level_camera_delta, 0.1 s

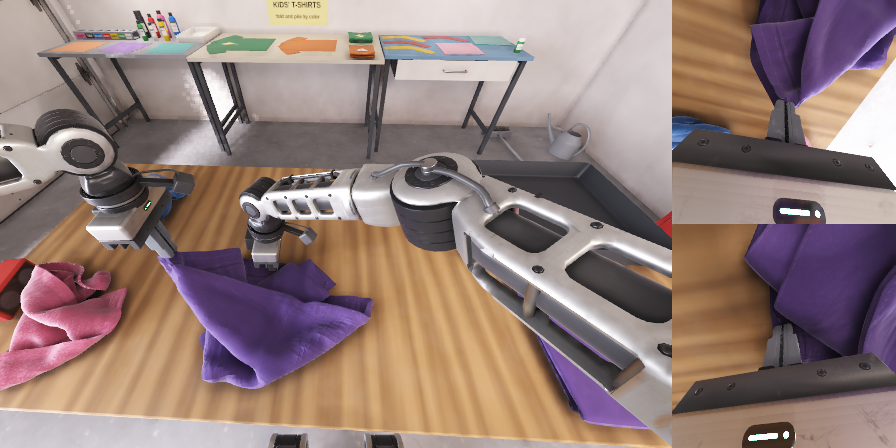R -149 503 324, -10 99 0, 5 0 -100, 2. L -302 363 266, 0 100 0, 3 0 -100, 2. Base. Head 0 48. Camera 519, 0 74 67, 100 0 0

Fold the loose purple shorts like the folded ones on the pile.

R500502500500500500501 L500500500500500500499 B500500500
